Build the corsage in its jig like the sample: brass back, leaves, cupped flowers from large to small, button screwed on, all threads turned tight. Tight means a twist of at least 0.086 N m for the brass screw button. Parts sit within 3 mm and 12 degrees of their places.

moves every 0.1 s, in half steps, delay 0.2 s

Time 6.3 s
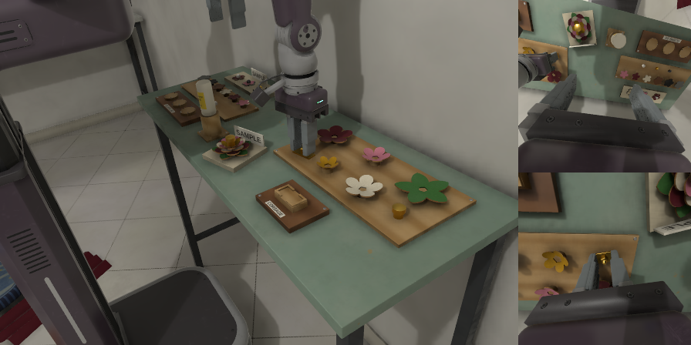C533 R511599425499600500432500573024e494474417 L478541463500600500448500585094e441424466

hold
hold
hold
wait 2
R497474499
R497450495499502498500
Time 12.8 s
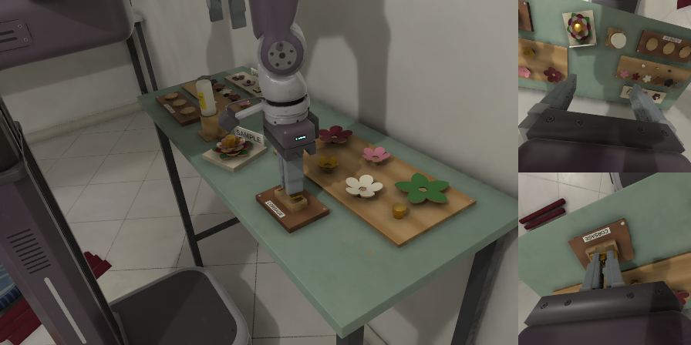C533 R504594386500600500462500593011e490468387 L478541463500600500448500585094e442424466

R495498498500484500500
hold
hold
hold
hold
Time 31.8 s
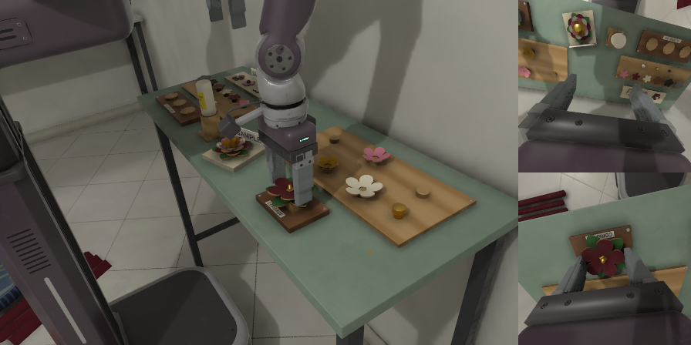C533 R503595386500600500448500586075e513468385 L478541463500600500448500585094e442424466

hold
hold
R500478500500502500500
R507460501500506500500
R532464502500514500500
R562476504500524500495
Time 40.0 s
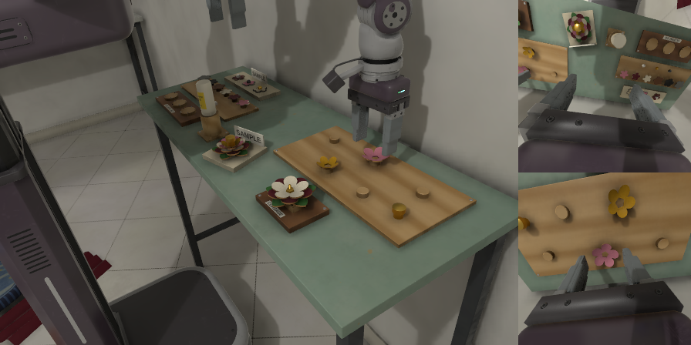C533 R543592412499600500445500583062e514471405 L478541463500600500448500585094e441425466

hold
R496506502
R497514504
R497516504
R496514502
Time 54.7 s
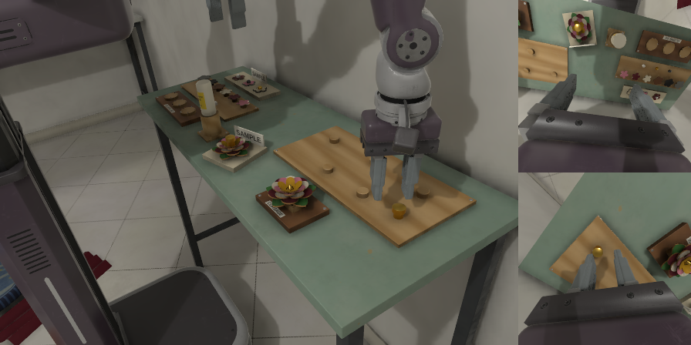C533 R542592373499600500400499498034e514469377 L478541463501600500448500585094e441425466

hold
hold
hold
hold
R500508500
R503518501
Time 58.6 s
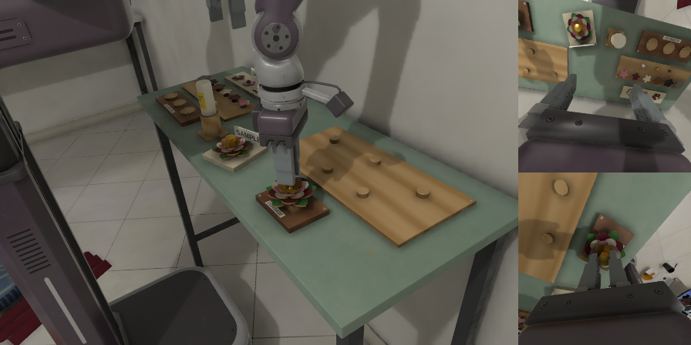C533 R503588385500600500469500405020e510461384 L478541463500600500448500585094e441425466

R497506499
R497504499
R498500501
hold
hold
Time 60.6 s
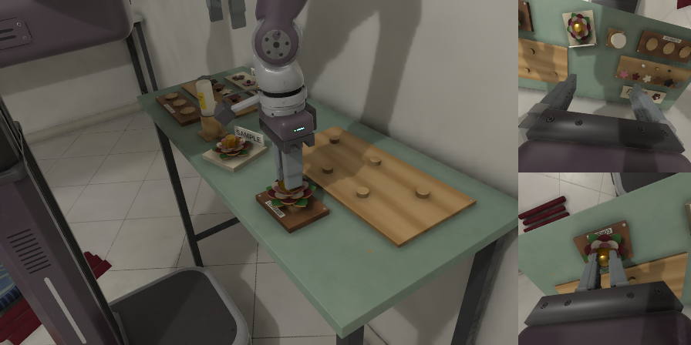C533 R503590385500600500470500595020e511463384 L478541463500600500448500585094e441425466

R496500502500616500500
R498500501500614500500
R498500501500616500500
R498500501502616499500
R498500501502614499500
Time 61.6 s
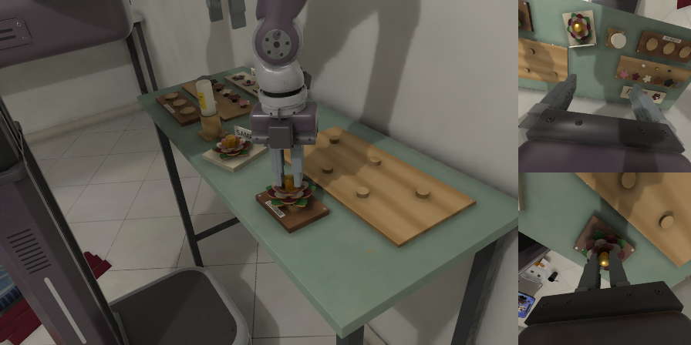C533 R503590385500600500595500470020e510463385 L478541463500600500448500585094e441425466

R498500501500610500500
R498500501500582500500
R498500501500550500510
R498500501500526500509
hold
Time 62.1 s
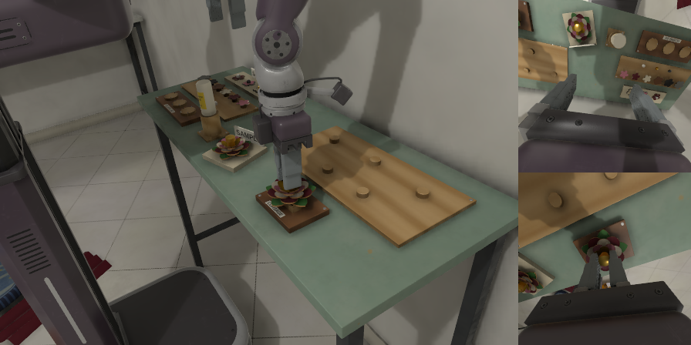C533 R503590385500600500528500404020e511463384 L477541463500600500448500585094e441425466

R498498501
hold
hold
hold
R498498501500452500500
R498498501499402498500
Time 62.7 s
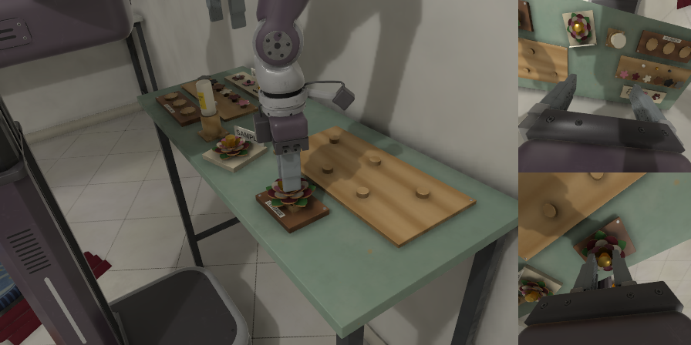C533 R503590385500600500517500401029e511463384 L478541463500600500448500585094e441425466

R497498499499386498500
R497498499500388500500
R498498501500386500500
R498498501500386500500
R496498502500384500500
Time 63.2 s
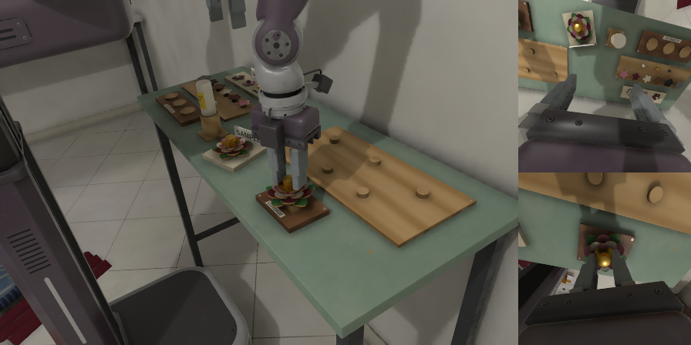C533 R503590385500600500588500452029e511463384 L478541463500600500448500585094e441425466

R496498500500386500500
R497498499500386500500
R498498501500386500500
R498498501501384502500
R498498501500386500500
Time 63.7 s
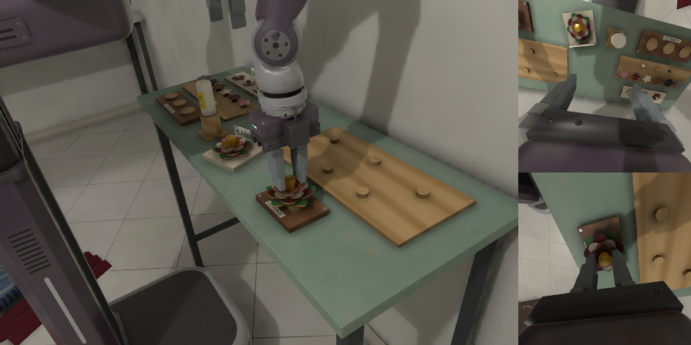C533 R503590385500600500583500555029e511463384 L478541463500600500448500585094e441425466

R498498501500386500500
R498498501500386500500
R498498501500386500500
R497498499500386500500e508502498 Le498500501
R497498499500386500500
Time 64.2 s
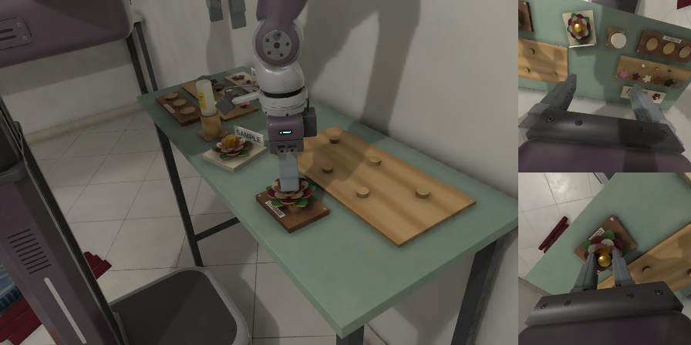C533 R503590385500600500489500599029e510463385 L478541463500600500448500585094e441425466

R498498501500388500500
R498498501500386500500
R496498502500384500500
R496498502500386500500
R498498501500386500500
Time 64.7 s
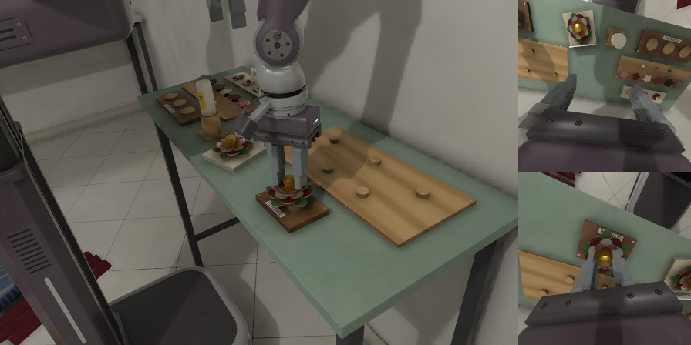C533 R503590385500600500407500537029e511463384 L478541463500600500448500585094e441425466

R497498499502388499500
R497498499502384499500
R498498501500384500500
R498498501500392500500
R498498501500418500500
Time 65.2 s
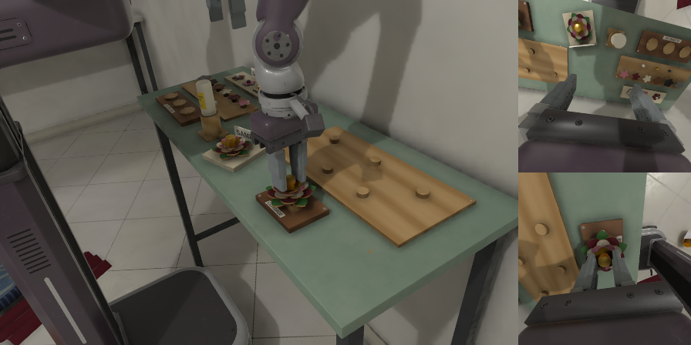C533 R503590385500600500424500435029e511463384 L478541463500600500448500585094e441425466

R498498501499452498472
R496498502499478498500
hold
hold
R497498499501508502500
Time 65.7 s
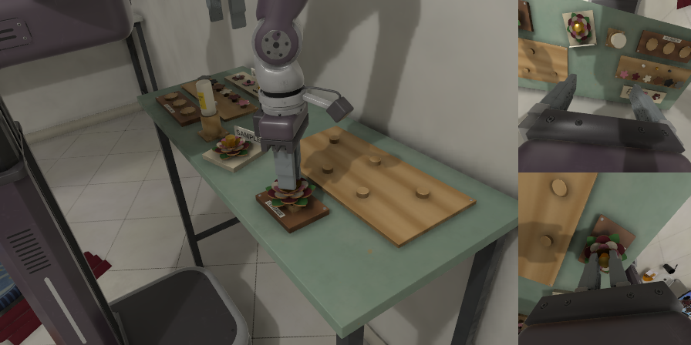C533 R503590385500600499469499405020e511463385 L478541463500600500448500585094e441425466

R497498499500548500500
R498498501500592500500
R496498502500612500500
R496498502500612500500
R498498501500614500500
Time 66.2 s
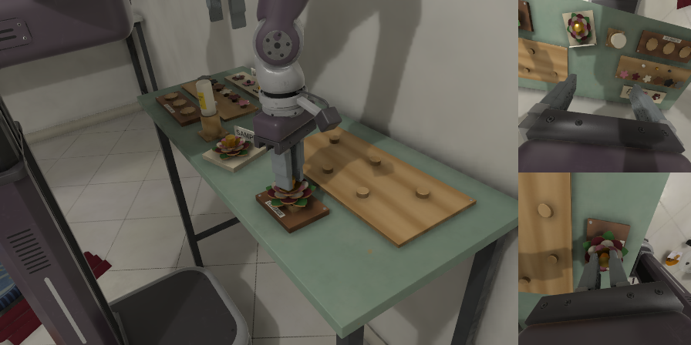C533 R503590385500600500429500429020e511463384 L478541463500600500448500585094e441425466

R498498501500614500500
R498498501500616500500
R498498501500614500500
R498498501500612500500
R498498501498614501500e507502501 Le500502500
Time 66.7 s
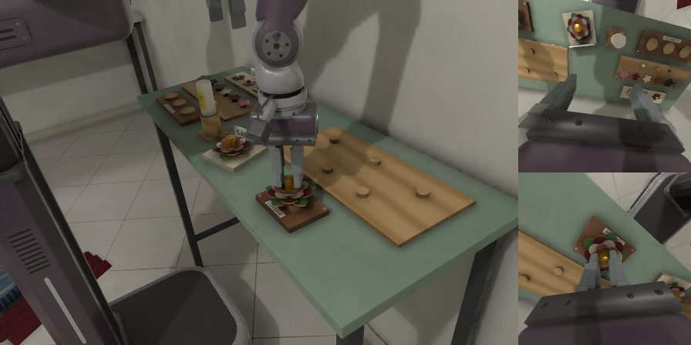C533 R503590385500600500404500529020e510463384 L478541463500600500448500585094e441425466

R500498500498612501500
R498498501499614498500
R498498501499616498500
R500498500500614500500
R500498500500614500500
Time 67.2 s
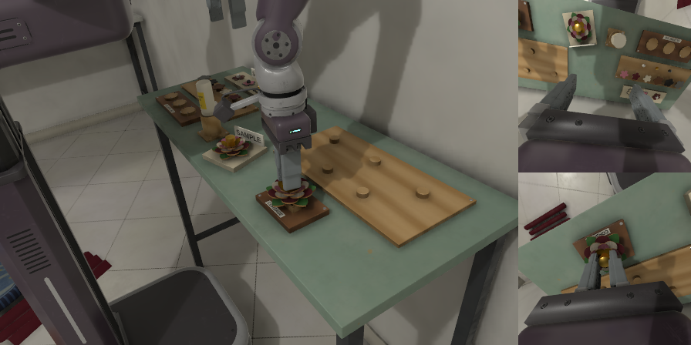C533 R503590385500600500482500598020e511463384 L478541463501600500448500585094e441425466

R498498501499614498500
R498498501499616498500
R498498501499614498500
R497498499500612500500
R497498499500614500500
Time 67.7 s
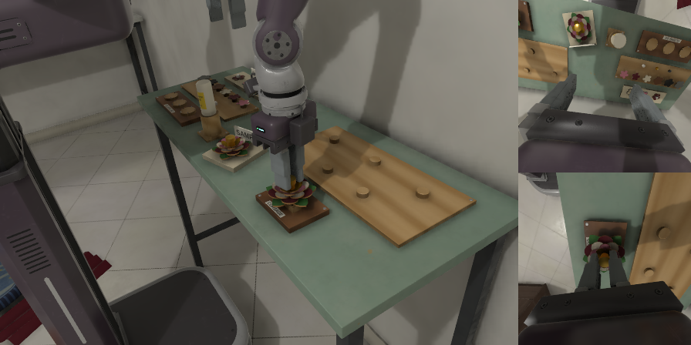C533 R503590385500600500579500562020e511463384 L478541463500600500448500585094e441425466

R497498499498614501500
R497498499497614499500
R498500501497616499500
R498498501500616500500
R498498501500614500500
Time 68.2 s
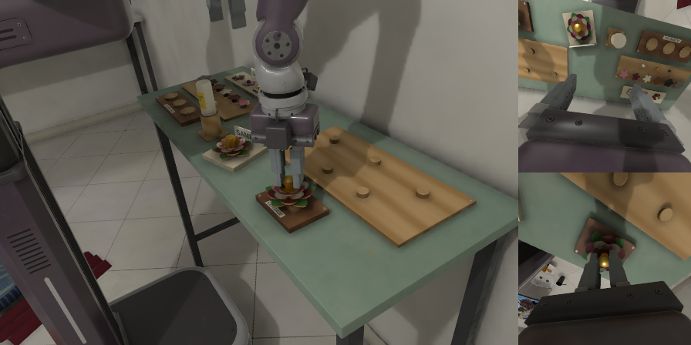C533 R503590385500600500591500460020e510463384 L478541463500600500448500585094e441425466

R497498499500610500500
R496498500500582500500e507502501 Le500502500
R496498502498548501510
R498498501498522501509
hold
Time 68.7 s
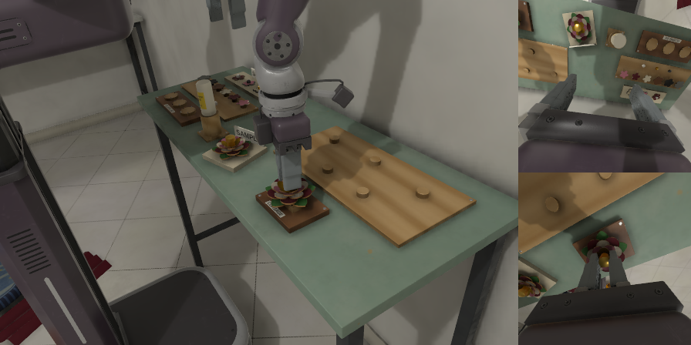C533 R503591385500600500523500403020e511463384 L477541463500600500448500585094e441425466

hold
hold
hold
R498498501501452497500
R496498502501404497500
R496498500500388500500
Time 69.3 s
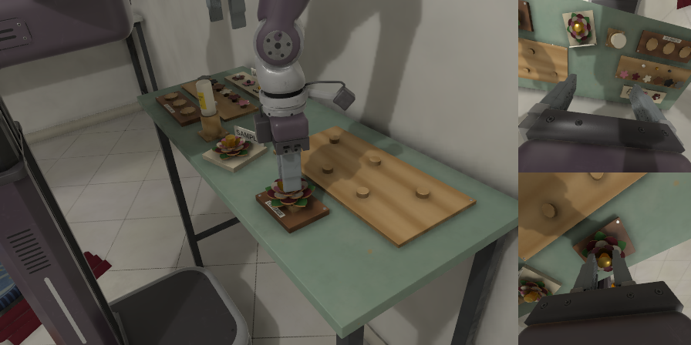C533 R503590385500600500522500402029e511464384 L478541463500600500448500585094e440425466

R498498501500386500500
R498498501500386500500
R498498501500384500500
R497498499500386500500
R496498500500386500500
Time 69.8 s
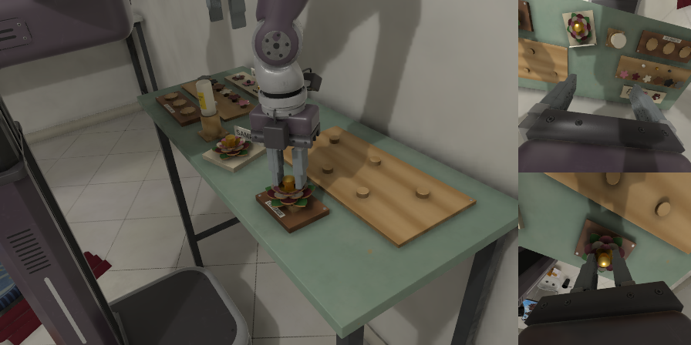C533 R503590385500600500596500472029e511464384 L478541463500600500448500585094e440425466

R496498502500386500500
R498498501500386500500
R498498501500384500500
R498498501500386500500
R498498501500386500500
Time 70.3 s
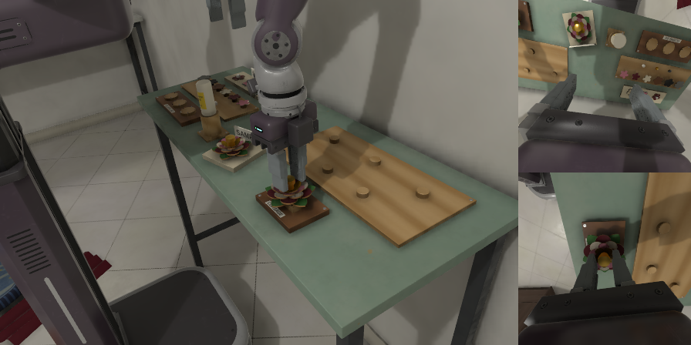C533 R503591385500600500569500572029e511464384 L478541463500600500448500585094e440425466

R497498499500384500500
R497498499500386500500
R498498501500386500500e506502499 Le500502500
R498498501500386500500
R496498502500386500500
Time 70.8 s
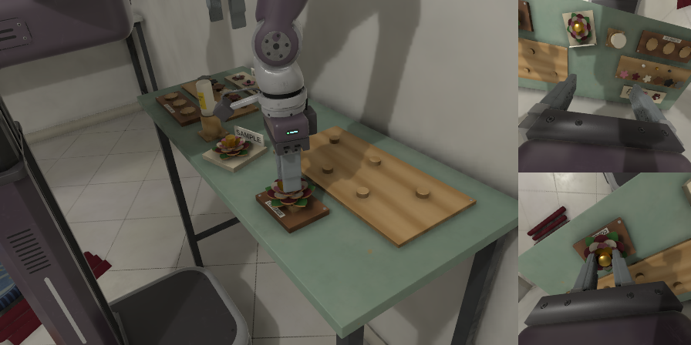C533 R503591385500600500468500595029e510464384 L478541463500600500448500585094e440425466

R498498501500386500500
R498498501500384500500
R498498501500386500500
R498498501502386499500
R497498499502386499500
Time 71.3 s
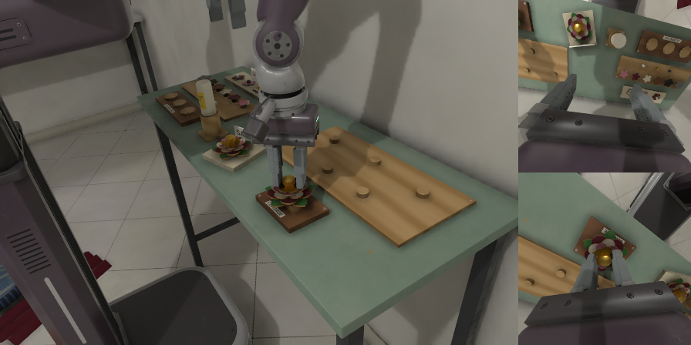C533 R503591385500600500401500516029e511464384 L478541463500600500448500585094e440425466

R496498500499384498500
R496498502499384498500
R498498501500390500500
R498498501500420500500
R498498501500452500472
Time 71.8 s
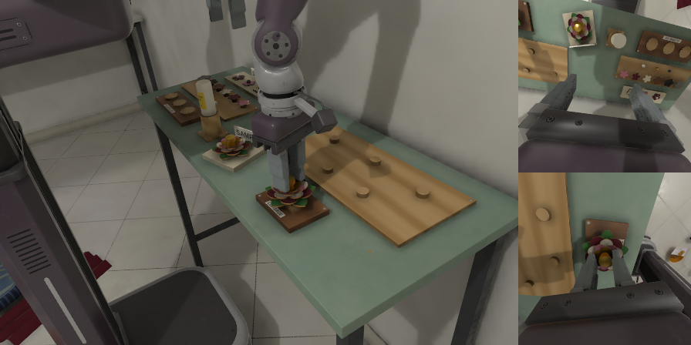C533 R503591385500600500440500420029e511464384 L478541463500600500448500585094e440425466

R498498501500478500500
hold
hold
R497498499499508498500
R497498499499548498500
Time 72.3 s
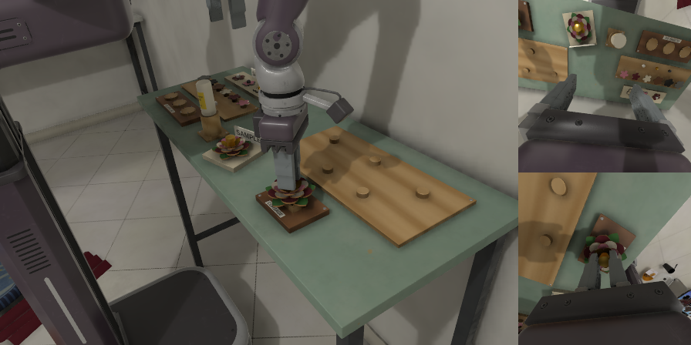C533 R503591385500600500469500405020e510464385 L478541463500600500448500585094e440425466

R498498501500590500500
R498498501500610500500
R498498501500612500500
R498498501500616500500
R498498501500614500500
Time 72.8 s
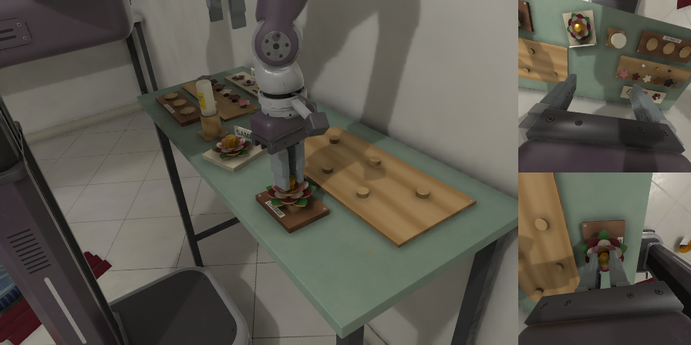C533 R503591385500600500416500446020e510464384 L478541463500600500448500585094e440425466

R498498501500614500500
R498498501500614500500
R498498501500616500500
R498498501500614500500
R498498501500614500500
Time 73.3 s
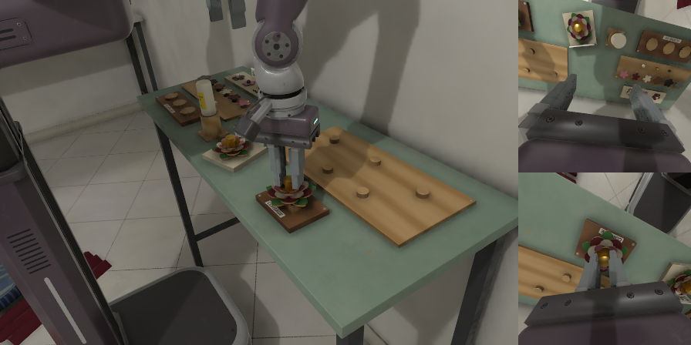C533 R503591385500600500413500550020e510464384 L478541463500600500448500585094e440425466

R498498501500614500500
R498498501500614500500
R498498501500616500500
R498498501500614500500
R497498499500612500500
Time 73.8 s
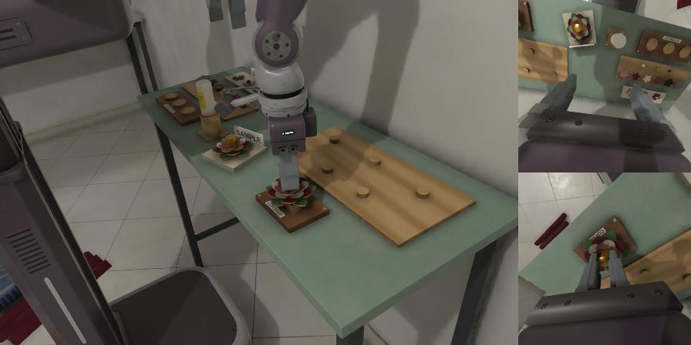C533 R503591385500600500504500600020e510464384 L478541463500600500448500585094e440425466

R497498499500612500500
R498498501500616500500
R498498501500614500500
R498498501499612498500
R498498501499614498500
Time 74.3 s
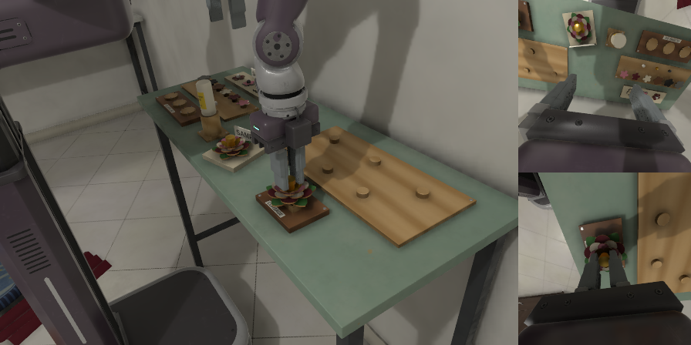C533 R503591385500600500590500543020e510464384 L478541463500600500448500585094e440425466

R498498501500616500500
R498498501500614500500
R498498501500614500500
R498498501500616500500
R498498501500608500500
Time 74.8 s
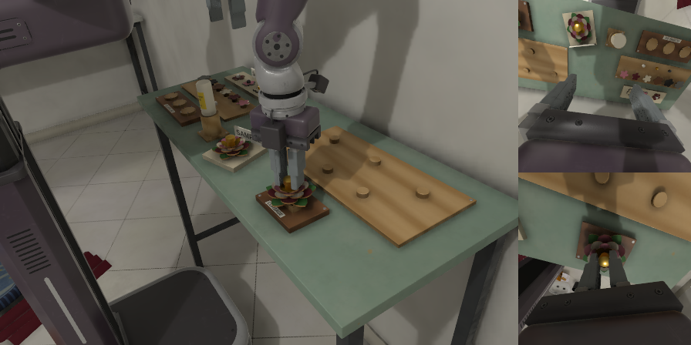C533 R503591385500600500580500440020e509464384 L478541463500600500448500585094e440425466

R498498501499580498500
R498498501499548498510
R496498502500524500509
hold
hold
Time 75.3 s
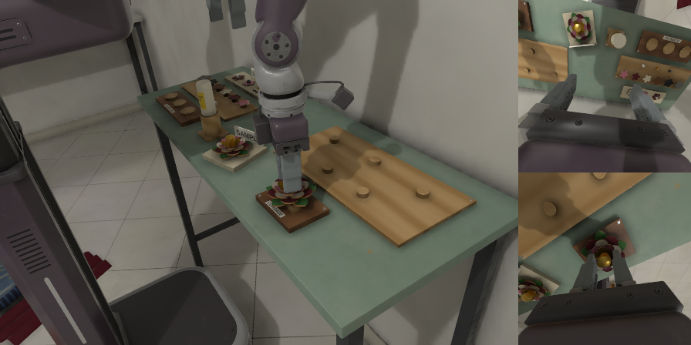C533 R503591385500600500518500402030e509464384 L478541463500600500448500585094e440425466

R497498499
hold
Re516502501 Le506496499
hold
hold
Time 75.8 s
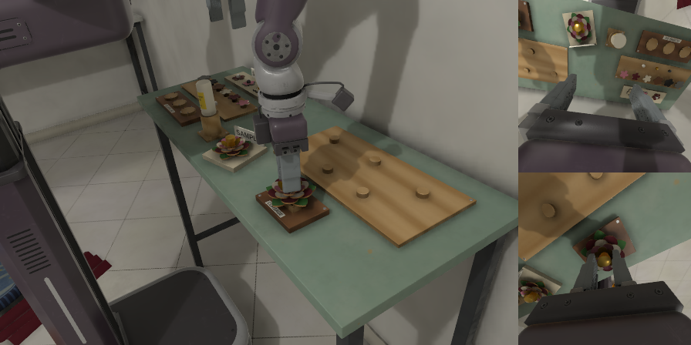C533 R503591385500600500517500401029e509464384 L478541463500600500448500585094e440425466

hold
hold
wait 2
R496498502
hold
hold
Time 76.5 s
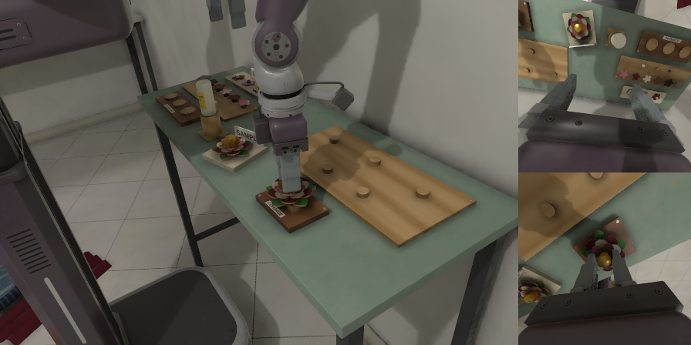C533 R503591385500600500517500401029e510464384 L478541463500600500448500585094e441425466

hold
R498498501500452500500
R498498501500404500500e507502501 Le500502500
R498498501500388500500
R498498501500386500500
R498498501500386500500
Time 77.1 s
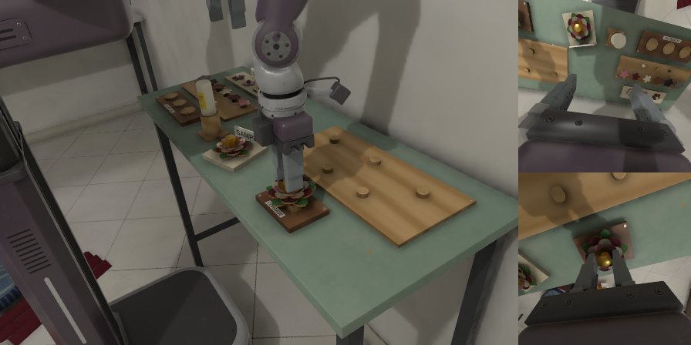C533 R503591385500600500550500414029e511464384 L477541463500600500448500585094e441425466

R497498499500388500500
R497498499502388499500
R498498501502384499500
R498498501500386500500
R496498502500386500500
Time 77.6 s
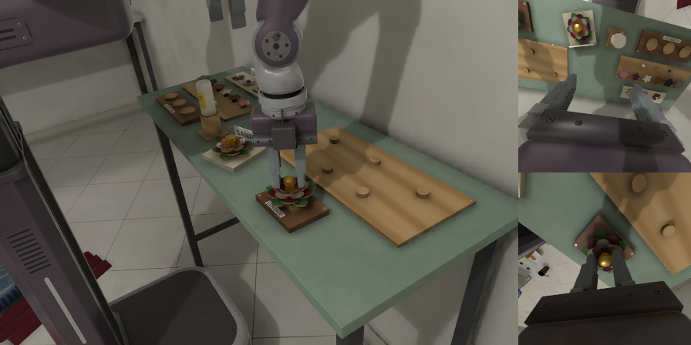C533 R503591385500600500600500505029e511464384 L478541463500600500448500585094e441425466

R496498500500388500500
R497498499500386500500
R498498501500386500500
R498498501500386500500
R498498501500388500500
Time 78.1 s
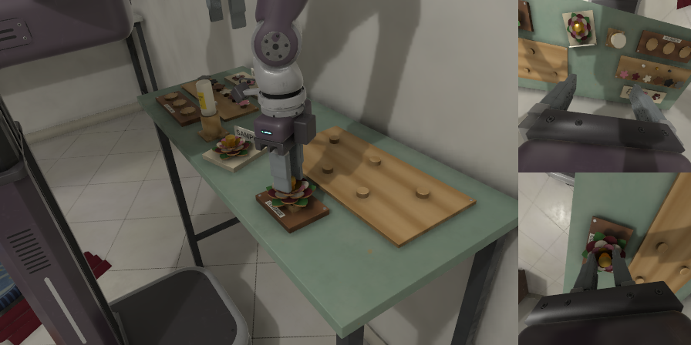C533 R503591385500600500542500591029e511464384 L478541463500600500448500585094e441425466

R498498501500386500500
R498498501500386500500e506502499 Le499500498
R498498501500386500500
R497498499500386500500
R498498501500386500500
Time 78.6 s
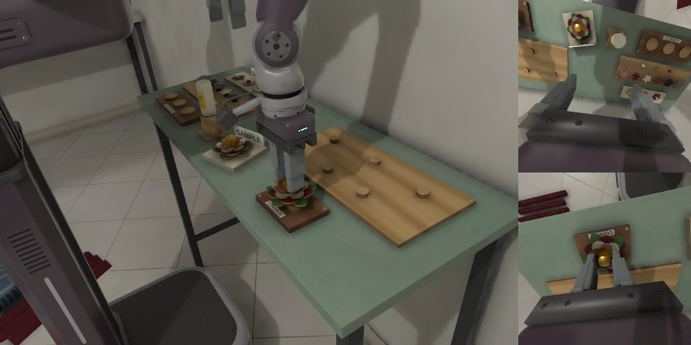C533 R503591385500600500439500579029e511464384 L478541463500600500448500585094e441425466

R498498501500386500500
R498498501502386499500
R498498501502386499500
R497498499499388498500
R497498499499384498500
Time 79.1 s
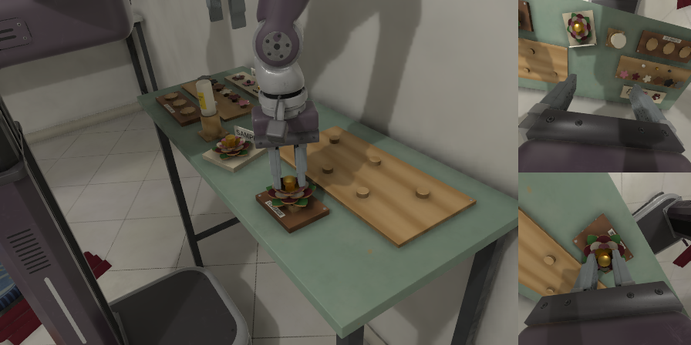C533 R503591385500600500402500483029e511464384 L478541463500600500448500585094e441425466

R496498502500392500500
R496498502500418500500
R498498501500450500472
R498498501500476500500
hold
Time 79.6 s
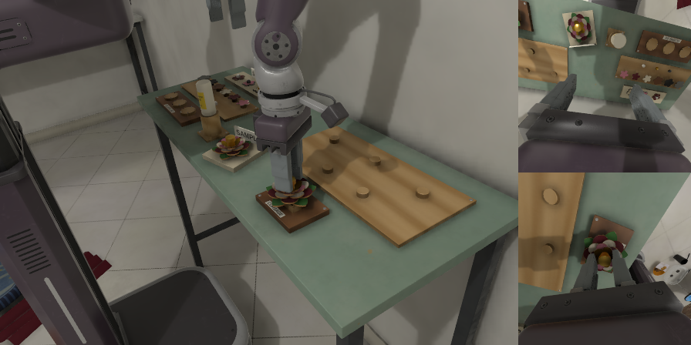C533 R503591385500600500459500409029e511464385 L478541463500600500448500585094e441425466

hold
R497498499500508500500
R497498499500548500500
R498498501500592500500
R498498501500610500500
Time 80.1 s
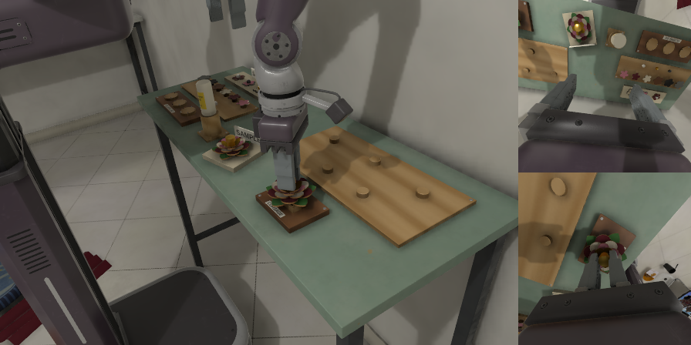C533 R503591385500600500467500406019e511464384 L478541463500600500448500585094e441425466

R498498501500614500500
R498498501500616500500
R498498501498616501500
R498498501498614501500e507502501 Le500502500
R498498501500614500500
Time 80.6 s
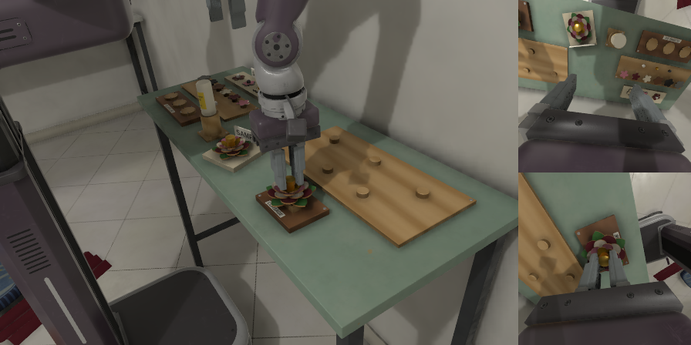C533 R503591385500600500403500476019e510464384 L478541463500600500448500585094e441425466

R496498502500614500500
R497498499500616500500
R497498499500614500500
R498498501500614500500
R496498502500614500500
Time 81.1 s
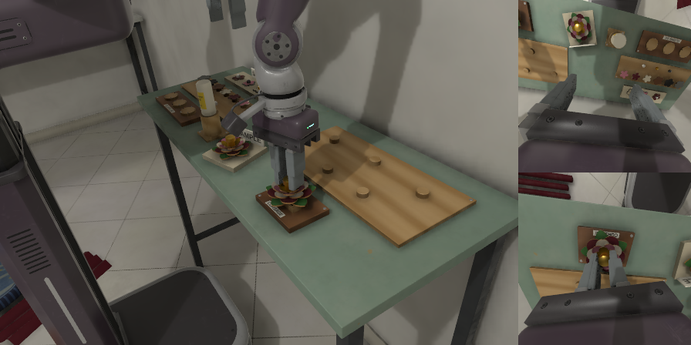C533 R503591385500600500433500575019e511464384 L478541463500600500448500585094e441425466

R496498502500616500500
R498498501500614500500
R498498501500614500500
R498498501500612500500
R498498501500612500500
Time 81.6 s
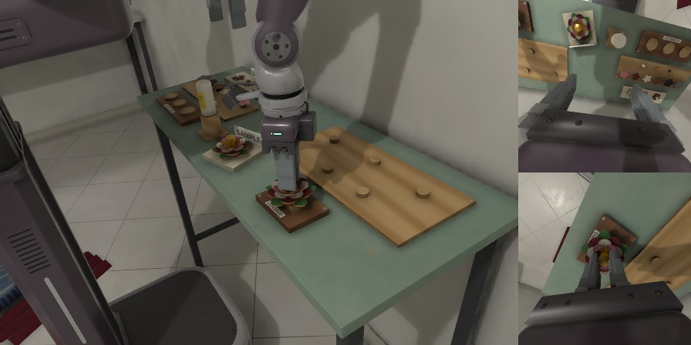C533 R503591385500600500536500593019e511464384 L478541463500600500448500585094e441425466

R498498501500614500500
R498498501500614500500
R498498501499614498500
R498498501499614498500
R498498501500614500500
